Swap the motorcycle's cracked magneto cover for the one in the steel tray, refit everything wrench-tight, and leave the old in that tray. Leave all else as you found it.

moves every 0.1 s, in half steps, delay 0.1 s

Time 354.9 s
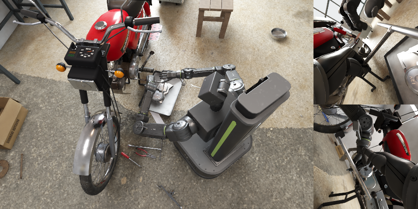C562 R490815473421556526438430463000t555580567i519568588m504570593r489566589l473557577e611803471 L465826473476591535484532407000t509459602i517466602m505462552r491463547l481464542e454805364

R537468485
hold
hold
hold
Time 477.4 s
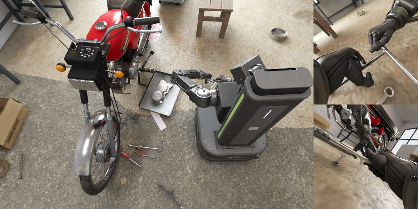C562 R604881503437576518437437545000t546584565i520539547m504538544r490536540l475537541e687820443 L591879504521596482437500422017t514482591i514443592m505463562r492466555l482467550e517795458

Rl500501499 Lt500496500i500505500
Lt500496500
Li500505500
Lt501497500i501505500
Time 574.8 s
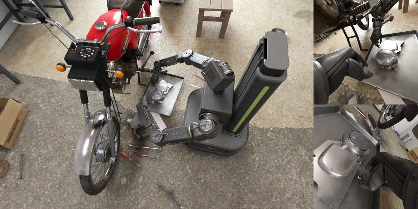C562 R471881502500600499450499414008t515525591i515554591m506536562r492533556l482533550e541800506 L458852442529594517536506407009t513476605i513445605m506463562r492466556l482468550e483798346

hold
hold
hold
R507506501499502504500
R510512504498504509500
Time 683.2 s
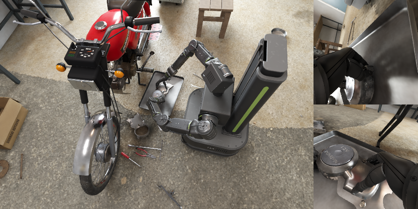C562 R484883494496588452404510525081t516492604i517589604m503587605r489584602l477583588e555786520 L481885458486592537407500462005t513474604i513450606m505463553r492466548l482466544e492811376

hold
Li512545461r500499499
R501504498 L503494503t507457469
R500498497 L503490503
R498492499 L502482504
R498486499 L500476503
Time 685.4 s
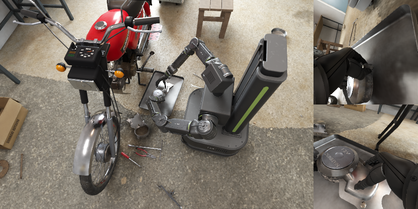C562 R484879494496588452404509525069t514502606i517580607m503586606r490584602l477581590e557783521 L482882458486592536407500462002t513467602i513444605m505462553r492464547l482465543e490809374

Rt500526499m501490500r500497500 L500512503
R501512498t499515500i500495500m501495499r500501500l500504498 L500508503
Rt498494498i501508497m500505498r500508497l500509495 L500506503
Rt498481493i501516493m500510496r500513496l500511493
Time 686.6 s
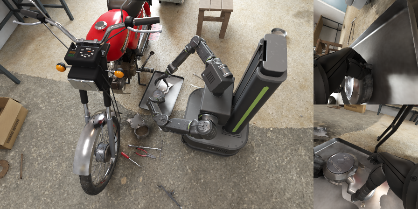C562 R484873494496588452404509525081t513481599i518597599m503598601r490598598l477595580e559780522 L482885458486592537407501462002t513467602i512444605m505462553r492464547l482465543e492811376

hold
hold
hold
Lt506465476
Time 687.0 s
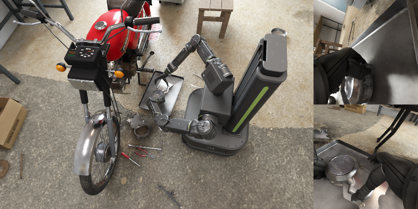C562 R484870494496588452404509525081t513481599i518597599m503598601r490598598l477595580e559777522 L482885458486592537407501462002t513467602i512444605m505462553r492464547l482465543e492811376

Rt500501501i500499501m500499500r500499500
Rt500504502i501496503m501497501r500480503l500493504
Rt500506503i502494504m501495503r500449492l502468509
Rt500507504i502493504m502493504r501442471l505444493
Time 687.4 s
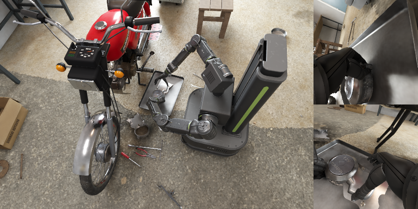C562 R484870494496588452404509525081t513483600i518596601m504596601r490586600l477591583e559777522 L482885458486592537407501462002t513467602i512444605m505462553r492464547l482465543e492811376

Rr502459457l505447470
Rr502484468l503470463
Rl501493475
Rl501500493
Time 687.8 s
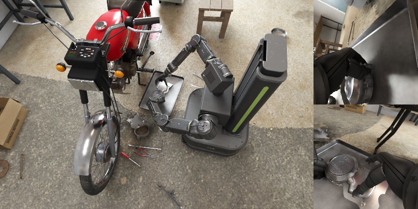C562 R484870494496588452404509525081t513489603i520590604m505590605r491534560l482532556e559777522 L482885458486592537407501462002t513467602i512444605m505462553r492464547l482465543e492811376

Rt500507501i500497501m500497500r500500496l501500497
R502502510504500501500t500509501i500492501m500491500
R504506520509502502500t500509501i500489501m500487500
R509512535514502502500t500506500i500490500m500489500l500500499 Lt505465476i514552457
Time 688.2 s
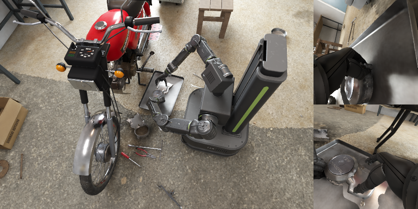C562 R485870494496588453404509525075t513496604i520583606m505584605r492534556l482533551e559777523 L482885458486592537407501462002t513467602i512444605m505462553r492464547l482465543e492811376

R511514545516502503500t500505500i500496500m500495500
R513516552517500502500t500504500
R513518552519500503500t500514500i500494500m500493499r500500499l500500498
R513518552519502503500t500501500i500498500m500499500r500500501l500501500
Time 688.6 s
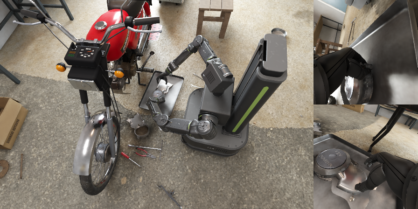C562 R486873502494592461404505526062t513503604i520577606m505577605r492534555l482533550e564780523 L482885458486592537407500462001t513467602i512444605m505462553r492464547l482465543e492811376

R515518550519502503500r500500501l500500501
R511514545516502503500i500502500r500500501l500500501
R509510535511500502500 Lt504466477
R504506520507500501500
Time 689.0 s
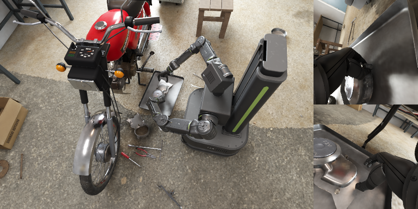C562 R488876510493595469404501528059t513504604i520575606m505575605r492534556l482533550e568784524 L482885458486592537407501462001t513467602i512444605m505462553r492464547l482465543e492811376

R502502510
hold
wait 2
R499502502502498501500
R496506505502496501500
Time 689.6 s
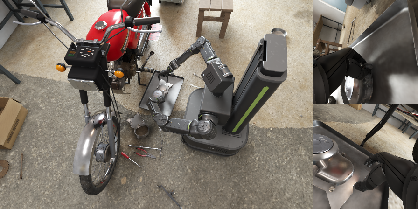C562 R489877512492596472404500528060t513503604i520575606m505575605r492534556l482533550e569785524 L482885458486592537407501462002t513467602i512444605m505462553r492464547l482465543e492811376

R493514508499494502500
R492516509499492502500
R495518506
R497518503
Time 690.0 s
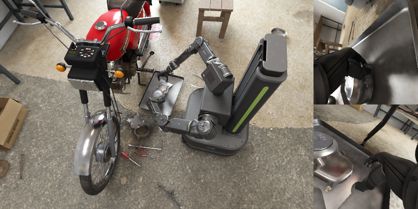C562 R488880513492595471403500524060t513503604i520575606m505575605r492534556l482533550e565784523 L482885458486592537407501462002t513467602i512444605m505462553r492464547l482465543e492811376

R499520502
R500520500
R502518501
R500514500
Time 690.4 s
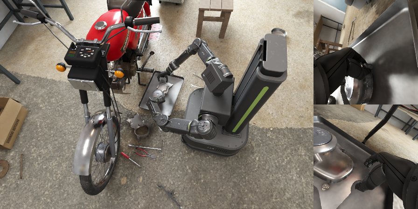C562 R488884514493595471403499523060t513503604i520575606m505575605r492534556l482533550e562786522 L482885458486592537407501462002t513467602i512444605m505462553r492464547l482465543e492811376

hold
hold
Lt503466478i513552456
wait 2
R500500497t500501500i500499500m500499500
R497500495t500504500i500498500m500497500
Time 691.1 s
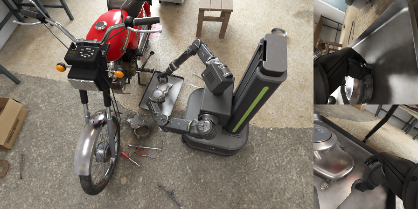C562 R487885514493596471403499523060t513503604i520575606m505575605r492534556l482533550e562788522 L482885458486592537407501462002t513467602i513444605m505462553r492464547l482465543e492811376

Rt500506500i500496500m500495500
Rt500506500i500496500m500495500
Rt500505500i500496500m500495500
Rt500505500i500496500m500495500
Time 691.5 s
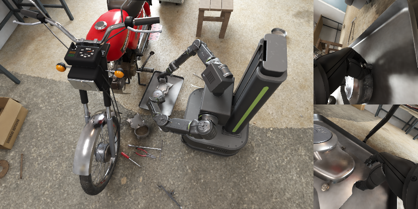C562 R487885513493596471403499523051t513508604i520572605m505571605r492534556l482533550e562788522 L482885458485592537408501462002t513467602i513444605m505462553r492464547l482465543e492811376

Rt500505500i500495500m500495500
Rt500499500i500495500m500495500
Ri500500499m500495500
Ri500501500m500495500
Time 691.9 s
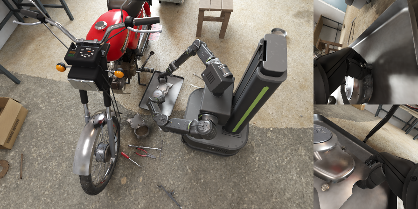C562 R487885513492596471403499523044t513511604i520568606m505566605r492534556l482533550e562788522 L482885458485592537408501462002t513467602i513444605m505462553r492464547l482465543e492811376

Rt500501500i500499500m499500500
Rt501515499i500493500m500496499r500500498l500500499
Rt502527495i499486498m500490497l501500498
Rt503534491i499483497m500485495r500500497
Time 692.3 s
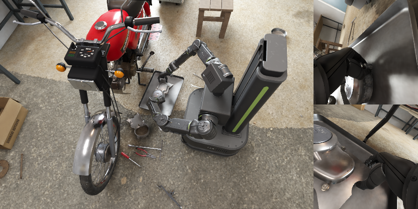C562 R487885513492596471403499523045t513509604i520568605m505564605r492534556l482533550e562788522 L482885458485592537408501462002t513467602i513444605m505462553r492464547l482465543e492811376

Rm499485495l501500498
Rt505529491i498480495m499482494r500500498l500500498
Rt506525491i498482496m499484495r500500498l500500498
Ri498485496m500487496r500500498l500500498
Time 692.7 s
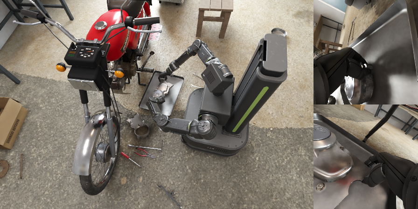C562 R487886514492596472403499523014t508530600i520559604m505555603r492534553l483533548e562788522 L481885457486592536407500462002t513469603i513445604m505462553r492464547l482465543e492811375

Rt508517494i499486496r500500498 Lt504463476i512550457
Ri499485496m499488496r500500498l500501498
Rt508519493m499488496r500500498
R498498493501500498500t509520492i498485496m499488496r500500498l500501498
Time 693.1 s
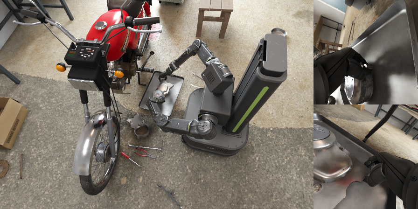C562 R487886514492596471403499523010t507532600i520556604m505552603r492534550l482533545e562788522 L481885457486592536407500462003t513469603i513445604m505462553r492464547l482465543e492811375

hold
R498498493
Rm499488495r500501499l500501499
hold
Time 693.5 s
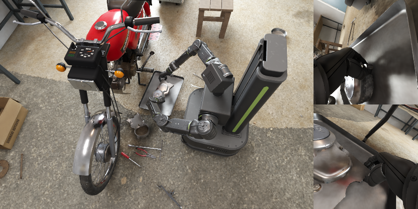C562 R487886514492596472403499523009t507532601i520555605m505551604r492534548l482534543e562788522 L481885457486592536407500462003t513469603i513445604m505462553r492464547l482465543e492811375

R498500493
R498502493t505511497i499492498m500494498
R500502494t500501500i500499500m501500500r500499500l500499500
R501500498t500499500i500501500m501501500
R503500500t501499500i500502500m500502500
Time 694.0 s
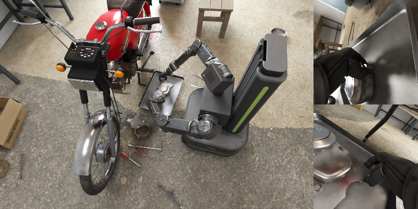C562 R487886514492596472403499523012t505529601i520556605m505551604r492534548l482535543e562789522 L481885457486592536407500462002t513469603i513445604m505462553r492464547l482465543e492811375

R503500503t502499500i500502500m500503501
R503498505t502499500i500503500m500503501
R505498507t505489502i500508500m500512502r500500503l501499502
R505498507t508485503m500516502l501499504
